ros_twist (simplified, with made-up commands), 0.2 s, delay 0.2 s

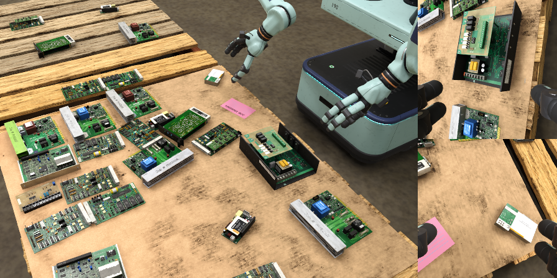R 550 -302 144, 42 -41 -81, -40 -88 24, 126, tips 0 -75 177, 15 73 178, -15 73 179. L 493 228 202, 53 -25 -81, -85 -20 -49, 109, tips 0 66 177, 15 -65 178, -15 -65 179. Camera 1312 859 980, -36 -65 -67, -88 48 1

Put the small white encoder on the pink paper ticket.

right_twist: {linear: {x: 0.010, y: -0.159, z: -0.048}, angular: {x: 0.26, y: -0.10, z: -0.61}}
right_gripper: {position: 0.127}
right_thumb: {thumb_x: 0.000, thumb_y: 0.000, thumb_z: 0.000}
right_index: {index_x: 0.000, index_y: 0.000, index_z: 0.000}
right_middle: {middle_x: 0.000, middle_y: 0.000, middle_z: 0.000}
left_twist: {linear: {x: 0.000, y: 0.000, z: 0.000}, angular: {x: 0.00, y: 0.00, z: 0.00}}
left_gripper: {position: 0.110}
left_thumb: {thumb_x: 0.000, thumb_y: 0.000, thumb_z: 0.000}
left_index: {index_x: 0.000, index_y: 0.000, index_z: 0.000}
left_middle: {middle_x: 0.000, middle_y: 0.000, middle_z: 0.000}
